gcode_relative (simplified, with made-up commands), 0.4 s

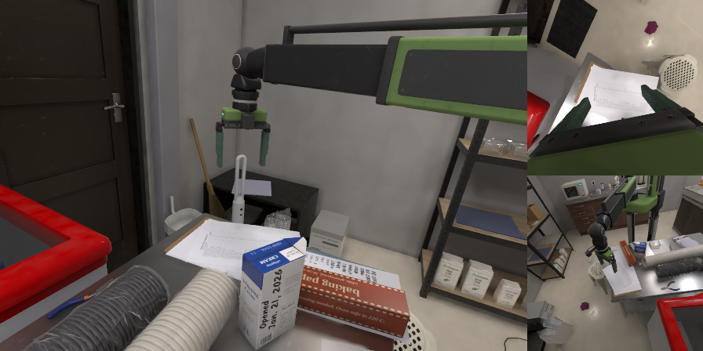R 757 306 1018, 0 0 -100, 0 -100 0, 110. Camera 29 512 1263, 88 -33 -35, -32 -94 8

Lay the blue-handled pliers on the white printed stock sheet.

G91 G1 X-9.1 Y33.0 Z-0.1 A0.0 B0.0 C13.0 S60.5
